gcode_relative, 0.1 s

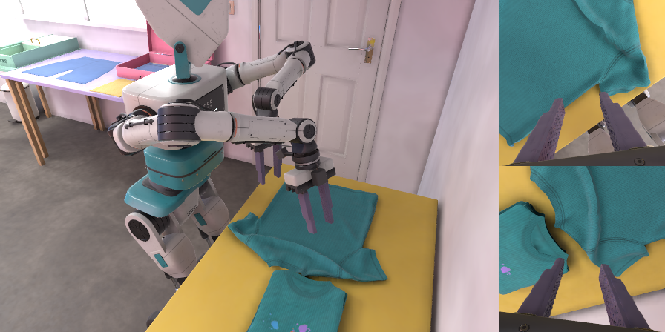R 578 -139 168, 32 -11 -94, 46 89 6, 51. L 363 1 168, 6 -1 -100, -46 -89 -2, 51. Base. Camera 752 -856 811, -40 74 -54, 88 47 -1

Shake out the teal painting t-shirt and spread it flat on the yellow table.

T1 G91 G1 X-10.9 Y-0.1 Z3.2 A-0.1 B1.2 C-2.3 S50.5
T2 G91 G1 X1.8 Y14.2 Z3.1 A0.1 B1.0 C-2.5 S50.7
